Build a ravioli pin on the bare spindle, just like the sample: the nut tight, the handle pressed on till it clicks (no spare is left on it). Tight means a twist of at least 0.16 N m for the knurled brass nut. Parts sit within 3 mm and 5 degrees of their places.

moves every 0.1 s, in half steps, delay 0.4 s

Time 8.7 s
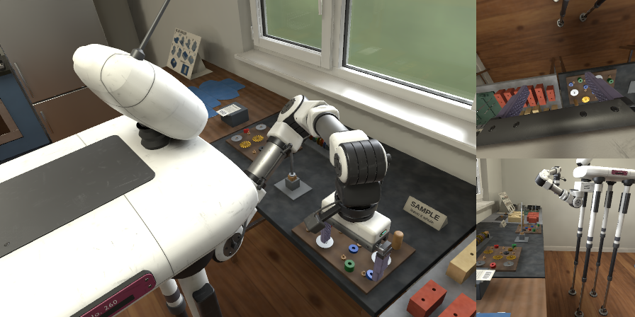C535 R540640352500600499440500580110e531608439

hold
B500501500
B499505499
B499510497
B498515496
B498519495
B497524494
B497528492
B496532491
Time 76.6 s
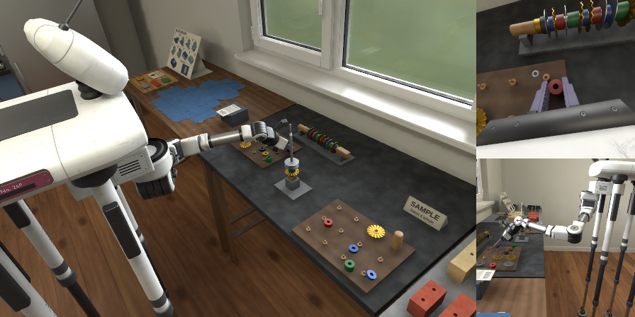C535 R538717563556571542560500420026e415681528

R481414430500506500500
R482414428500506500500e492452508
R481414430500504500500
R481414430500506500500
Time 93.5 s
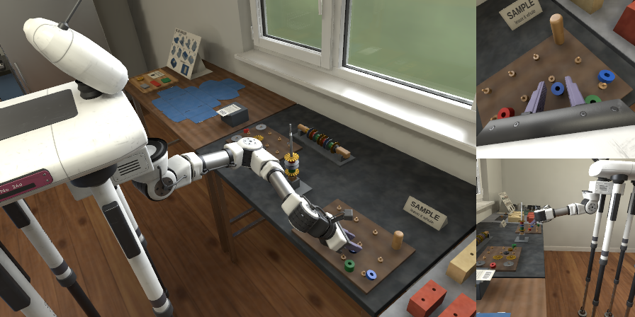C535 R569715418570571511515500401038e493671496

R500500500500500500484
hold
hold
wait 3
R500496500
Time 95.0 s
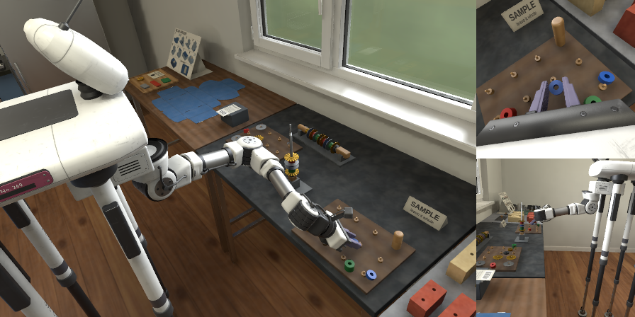C535 R569711419570571511516500401027e493669497

R464430578502490500500
R464430578502490500500
R464432576500490500500
R464432578500490502500
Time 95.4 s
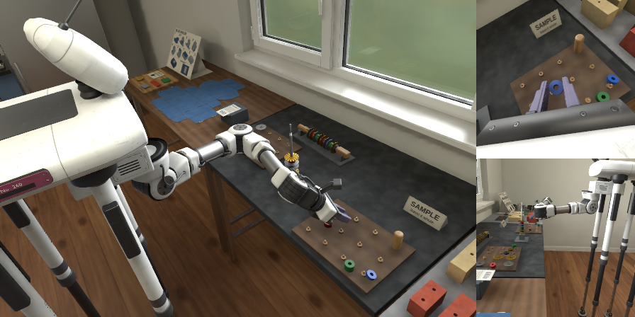C535 R562694432569571515521500402027e486661507

R464430578500490502500
R464430578500490500500
R464430576502490500500
R464432576502490500500
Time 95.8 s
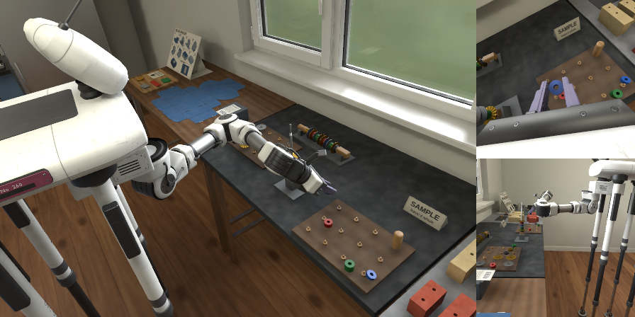C535 R555679448568570519528500404027e475655517

R464432576500490500500
R464432578500490500500e424448526
R465436582500488500500e419442522
R466442587500488500500e426468518
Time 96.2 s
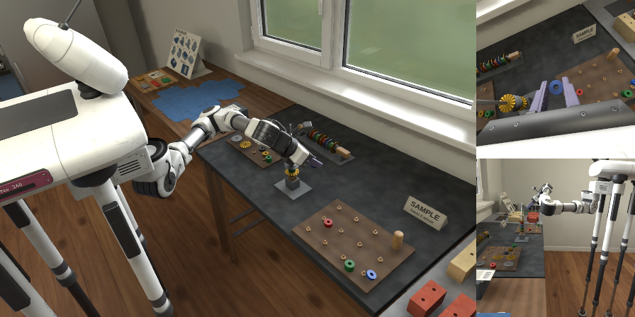C535 R547664465566571524534500406027e463649525

R471462590500490500500
R479482590
R485498573500496500500
R492504552500496500500
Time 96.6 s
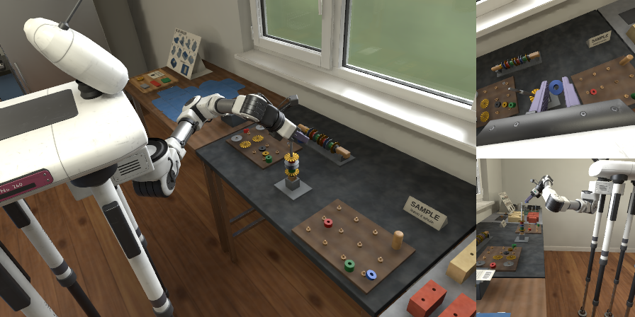C535 R539650481564571529541500409027e447640530

R496504526
hold
R500500500
hold
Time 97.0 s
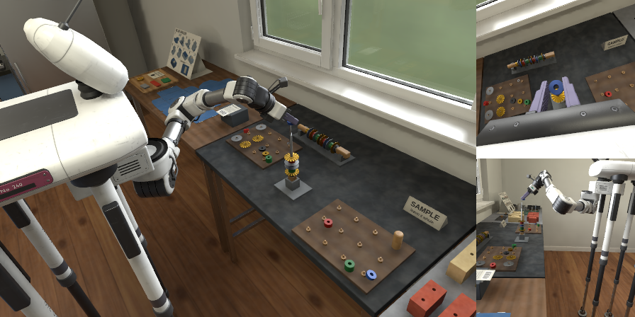C535 R535645499563571532546500411027e434642533

R500502500
R502512500
R502524499
R502534499
R500538500
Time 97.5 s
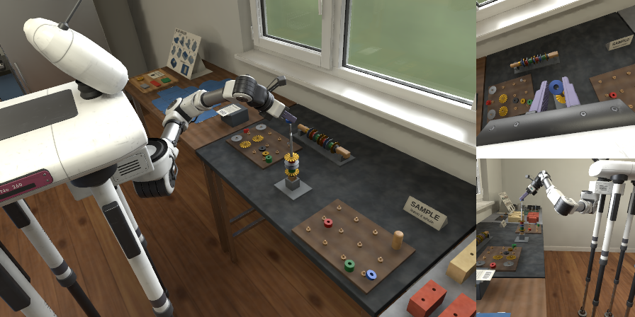C535 R534645502563571533547500412027e432643533

R500546500
R500554500
R500564500
R500570500
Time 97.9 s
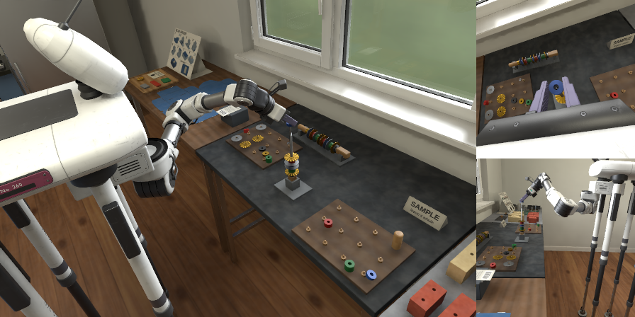C535 R534650502562571533547500412027e432645534

R499578498
R500582498
R500572500
R500554500
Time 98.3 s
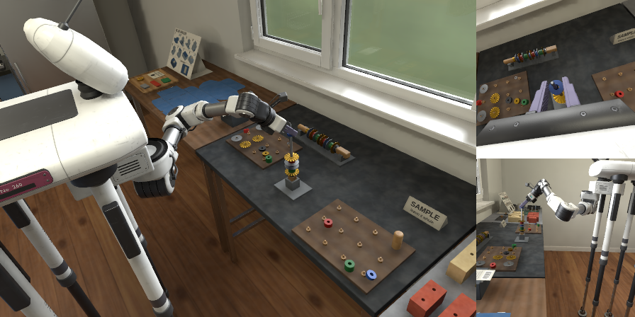C535 R534661502562571533547500412027e430652534

R498536500
R500524498
R500512500
R500504500
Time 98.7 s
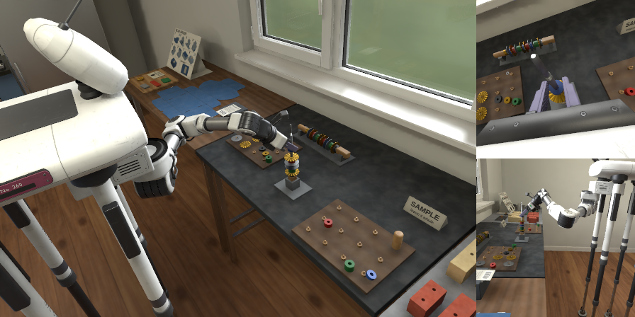C535 R534677502562571533547500412027e427661533

hold
hold
R500500500500500500514
R500500500500500500509
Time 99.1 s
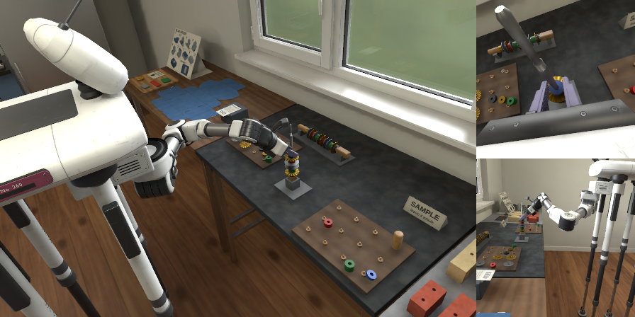C535 R534683502562571533547500412027e426665533

hold
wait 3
R489494495
R471486485
R448484492500498500528
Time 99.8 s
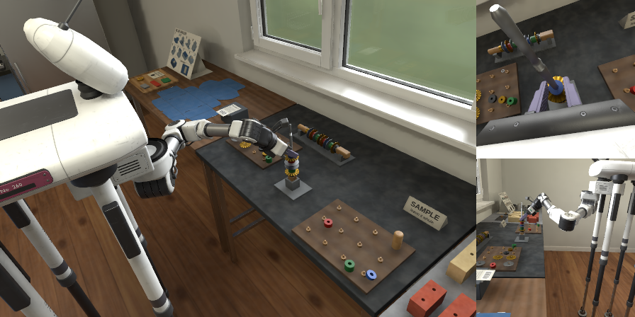C535 R534683502562571533547500412036e426665533

R429492514500496500500
R427506549500492500500
R441522577500490500500
R454532594500490500500
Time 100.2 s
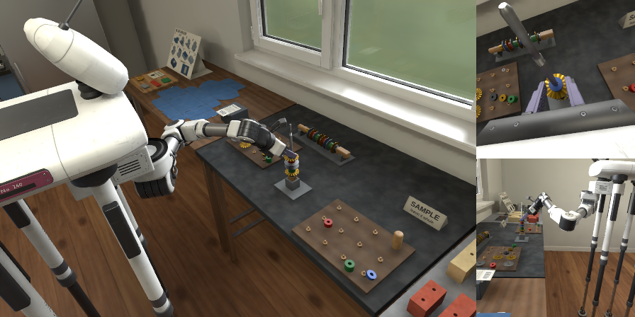C535 R532682501562571533547500412036e424664533

R460536602500488500500
R460534604500488500500
R458534601500488500500
R456536601500490502500
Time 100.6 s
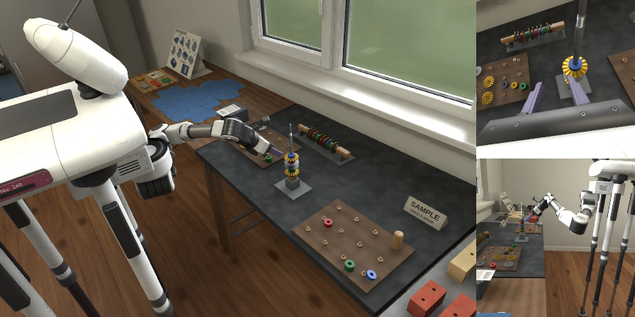C535 R518683509561571536551500414055e406667531

R458536601500490500500
R458536601500488500500
R458534601500488500500
R459534599500488500500e471504483
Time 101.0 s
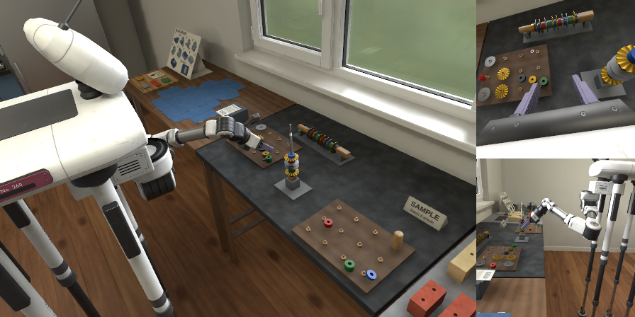C535 R509690531558571541558500418064e390673525

R459534599500488500500
R459536597502488500500
R462540592502490500500
R468538577500492500500
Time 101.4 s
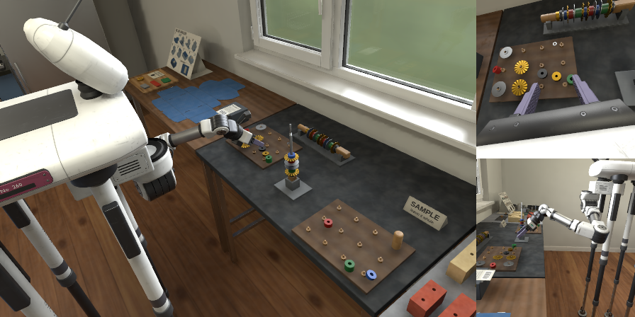C535 R501698552554571545564500423064e380677519

R477530556500494500500
R487520532
R493510513
R497502503
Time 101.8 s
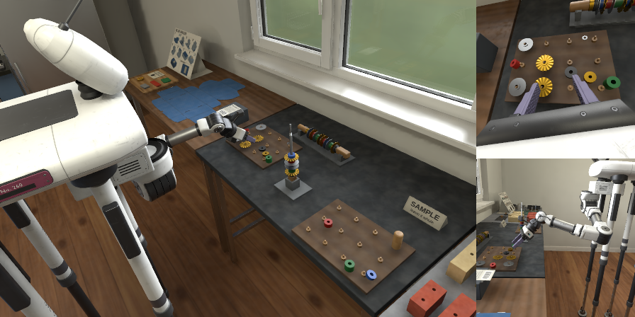C535 R492706573550571550570500429064e377679517

hold
hold
hold
R505512503
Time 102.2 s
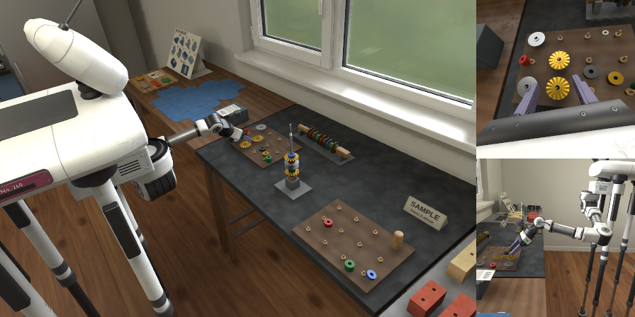C535 R489710581549571551572500431064e377680516

R507524506
R507532506
R501532502
R500528500
R500522500
R500514500
